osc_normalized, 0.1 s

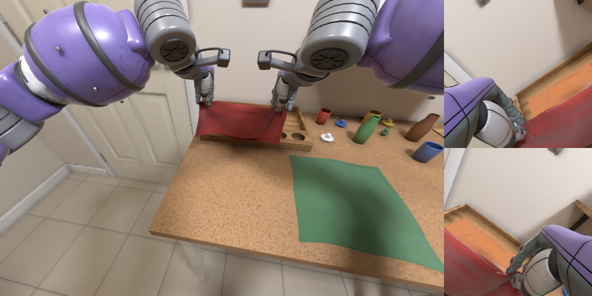R 606 -84 163, 17 -1 -99, 99 -3 17, 0, tips 15 47 121, 26 55 125, 4 56 124, -12 51 122. L 612 108 164, 17 -1 -98, -98 2 -17, 0, tips 17 -46 122, 20 -59 127, 4 -54 124, -13 -50 122. Base. Head 8 42. Camera 213 12 361, 74 10 -67, 14 -99 0

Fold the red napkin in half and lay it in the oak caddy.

[-0.062, 0.013, -0.006, -0.002, 0.025, 0.000, 1.00, 0.000, 0.000, 0.000, 0.000, 0.000, 0.000, 0.000, 0.000, 0.000, 0.000, 0.000, 0.000, -0.063, 0.016, -0.012, 0.000, 0.040, 0.003, 1.00, 0.000, 0.000, 0.000, 0.000, 0.000, 0.000, 0.000, 0.000, 0.000, 0.000, 0.000, 0.000, 0.000, 0.000, 0.000, 0.000, 0.000]
